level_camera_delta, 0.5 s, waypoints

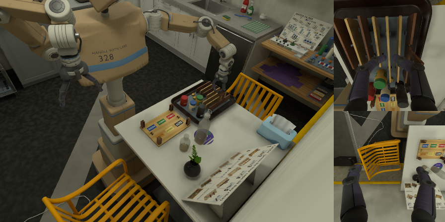R -285 541 583, 0 100 0, 78 0 62, 126, tips 0 -74 146, 0 74 147. L 404 901 1088, 0 100 0, 66 0 -75, 13, tips 0 15 146, 0 -14 147. Base. Camera 1947, 5 72 69, 100 -6 0

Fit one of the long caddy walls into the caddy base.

R500500500500500500500i500500500 L502533504502500502499t500500500i500500500 B500500500
